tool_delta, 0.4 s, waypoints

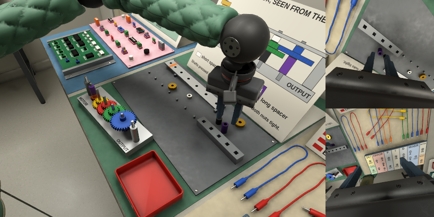R 227 202 84, 0 100 0, 51 0 -86, 110. L 143 424 402, 0 100 0, -82 0 57, 28. Camera 485, -3 70 72, 100 4 0

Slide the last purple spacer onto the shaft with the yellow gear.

R500500500 L499501534
